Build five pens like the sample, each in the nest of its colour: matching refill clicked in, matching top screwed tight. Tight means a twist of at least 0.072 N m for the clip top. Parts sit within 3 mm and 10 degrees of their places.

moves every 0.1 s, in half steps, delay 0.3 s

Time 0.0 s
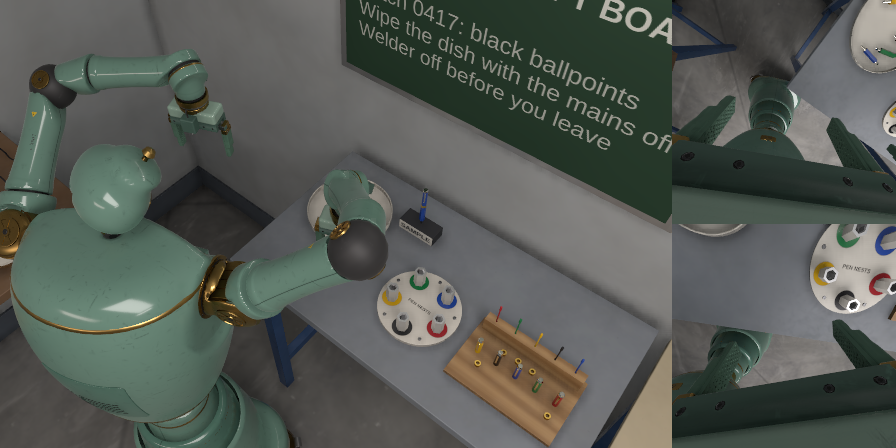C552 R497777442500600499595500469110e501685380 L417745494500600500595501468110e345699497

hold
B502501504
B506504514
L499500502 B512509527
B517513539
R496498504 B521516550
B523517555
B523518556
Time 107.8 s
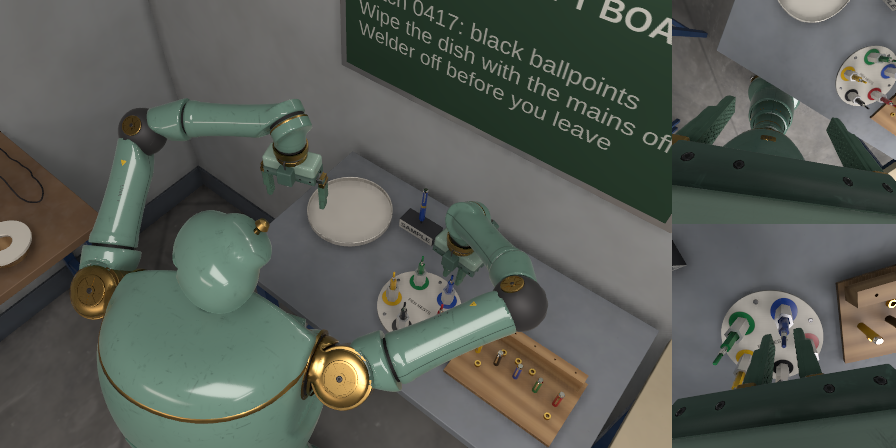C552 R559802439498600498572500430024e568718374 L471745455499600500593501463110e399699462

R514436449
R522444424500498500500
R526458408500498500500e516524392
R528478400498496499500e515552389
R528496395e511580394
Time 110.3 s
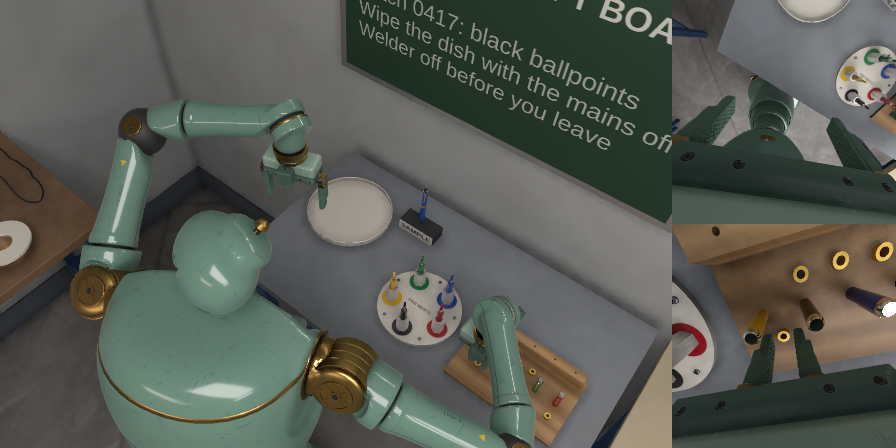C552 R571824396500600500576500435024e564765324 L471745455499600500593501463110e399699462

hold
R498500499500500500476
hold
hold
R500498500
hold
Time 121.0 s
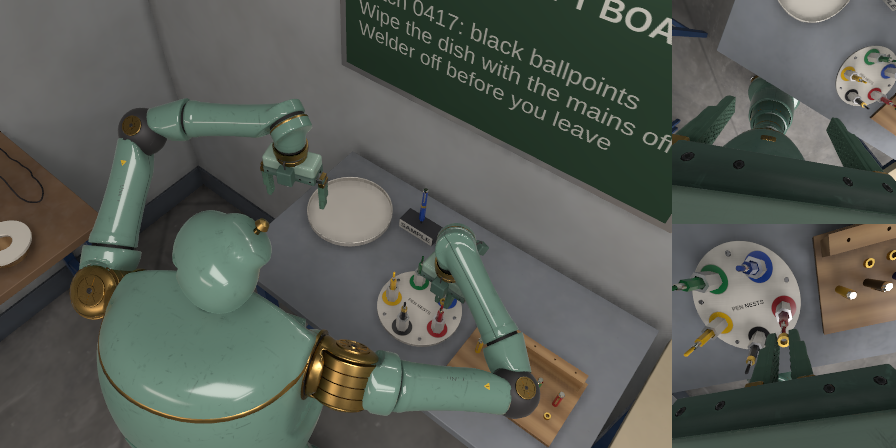C552 R550796420500600500575500434013e571762354 L471745455499600500593501463110e399699462

R500520500
R500526500
R500526500
R500518500
hold
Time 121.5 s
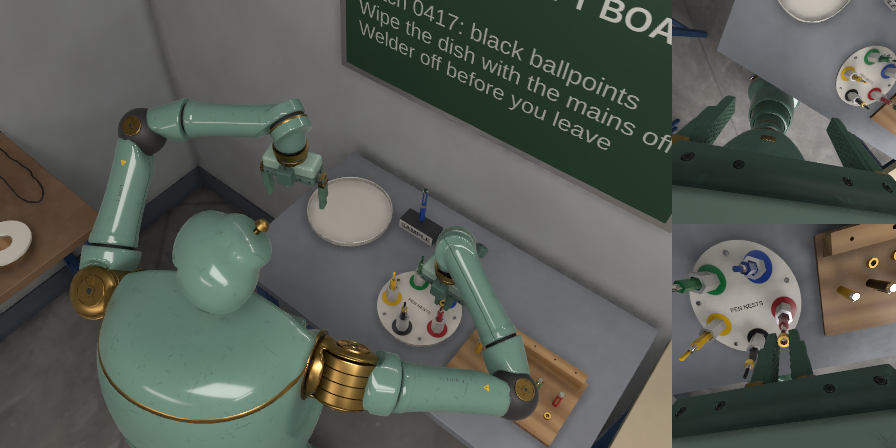C552 R550799420500600500575500434013e570763353 L471745455499600500593501463110e399699462

hold
hold
R499506497
R498512499
R498520499e493520496
R498522499
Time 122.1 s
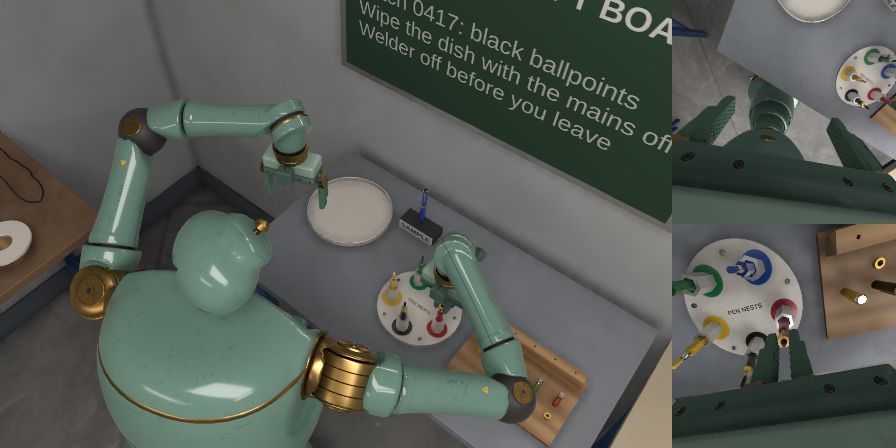C552 R550802420500600500575500434013e569765353 L471745455499600500593501463110e399699462

R501516498
hold
hold
hold
R498500499500500500511
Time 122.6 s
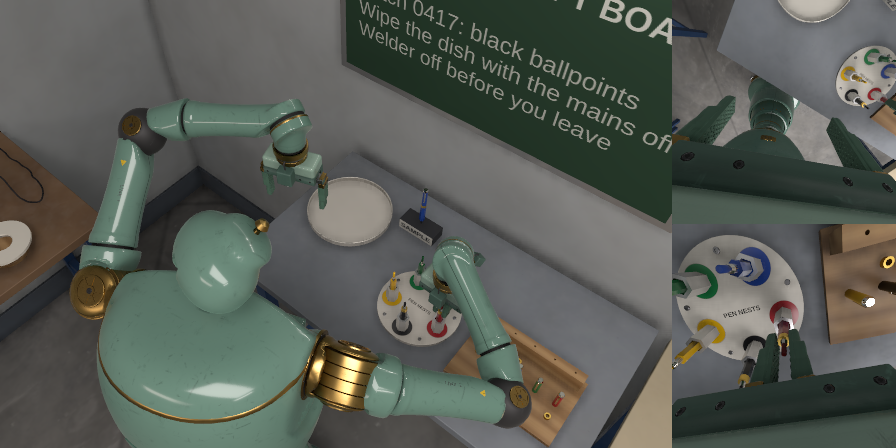C552 R550806420500600500576500434013e568769352 L471745455500600500593501463110e399699462

hold
hold
hold
R500486500
R500464500
R509446496
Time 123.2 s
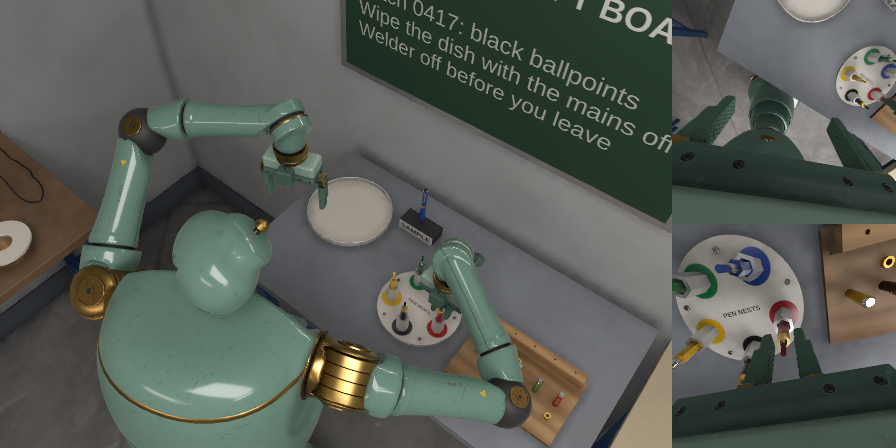C552 R550807420500600500576500434024e568769352 L471745455499600500593501463110e399699462

R527442487
R550456476e510464467
R571486464e503478450
R586512458
R588528459
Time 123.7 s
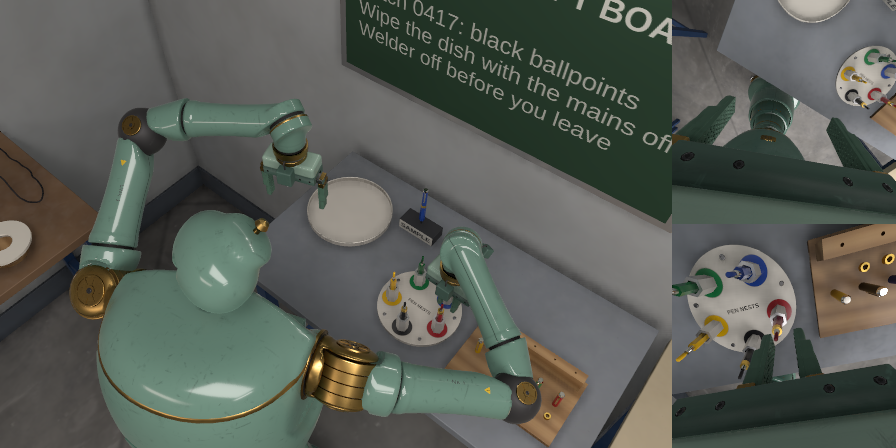C552 R554796418500600500575500434024e571761351 L471745455500600500593501463110e399699462

R582538461e494490450
R579550463e491504460
R570562468e487524471
R556572472e484544483
R539572479e482552491
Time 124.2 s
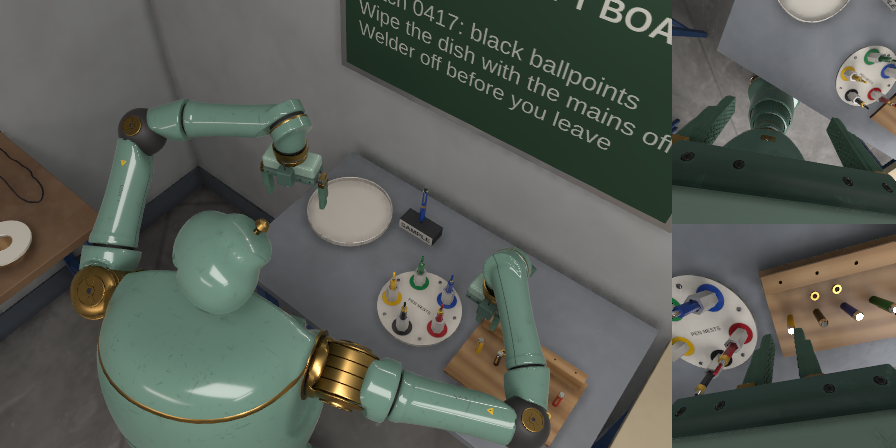C552 R576801408499600500576501435024e570757337 L471745455500600500593500463110e399699462

R521560490e484546496
R506538496501500498500e488532501
R500518500
R498504499
R498500499
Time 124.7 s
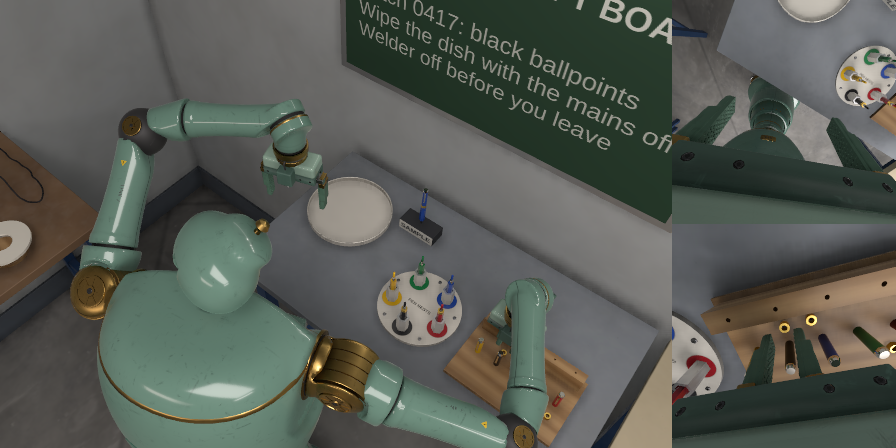C552 R587818402499600500576500435024e566766333 L471745455500600500593501463110e399699462

hold
R498506499
R498520499
R498530499
R498530499
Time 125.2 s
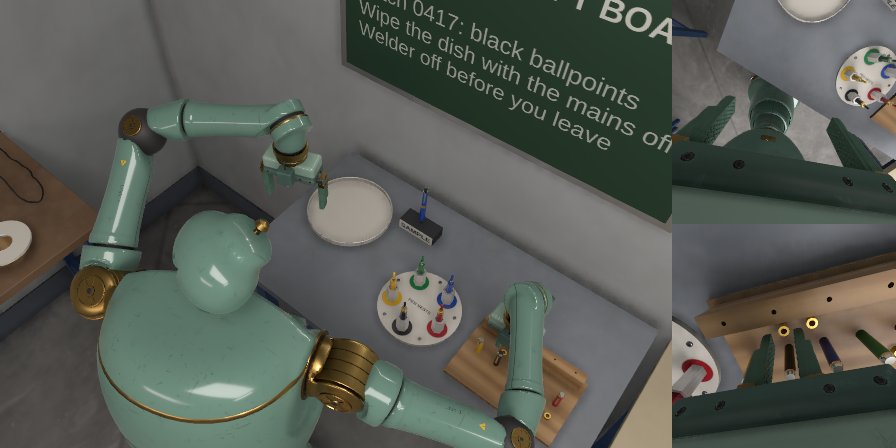C552 R587819402500600500576500435024e566768333 L471745455499600500593501463110e399699462

R500522500
hold
hold
R498498499
R498498499500500500476
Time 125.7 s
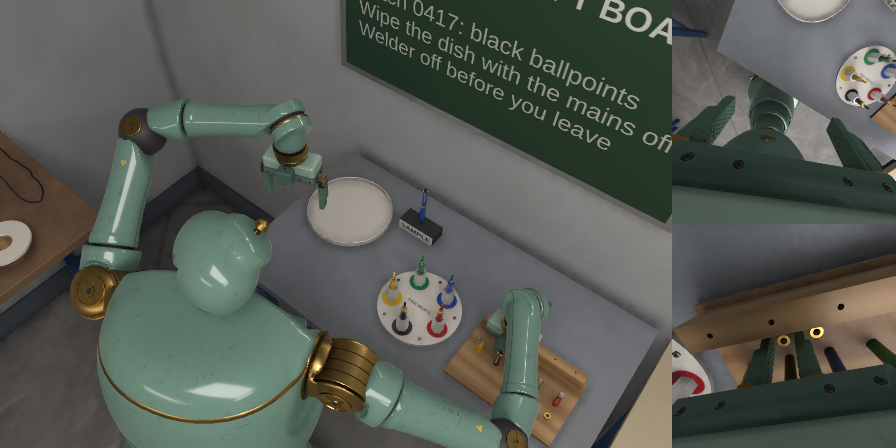C552 R587826402500600500576500435024e564772334 L471745455499600500593501463110e399699462

hold
hold
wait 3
R496474504
R488448514
R472430533e520466523
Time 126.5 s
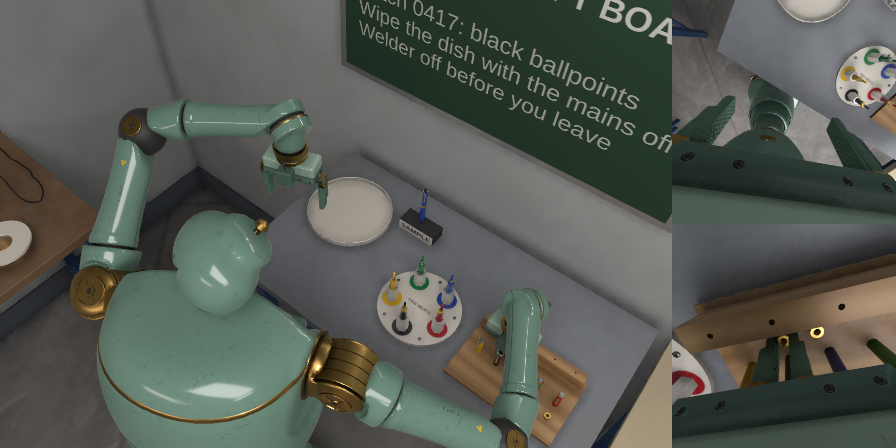C552 R587826402500600500576500435013e564772334 L471745455499600500593501463110e399699462

R458428553e518478545
R449428566e516486562
R445434571e513494573
R440438575e508498582
R439444577
